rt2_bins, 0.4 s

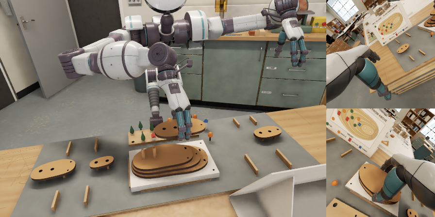R 864 -81 931, -1 0 -100, 100 9 -1, 92, tips 21 2 153, 30 115 155, 6 114 154. L 605 474 1041, 0 0 -100, -100 0 0, 119, tips 21 14 152, 30 -130 154, 6 -130 154. Base. Camera 1500 -213 1393, -85 10 -51, 15 99 -6

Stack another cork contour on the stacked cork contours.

0 152 75 119 127 126 127 89 128 128 128 128 128 128 128 128 128 128 128 128 128 128 128 0 128 128 128 128 128 128 128 128 128 128 128 128
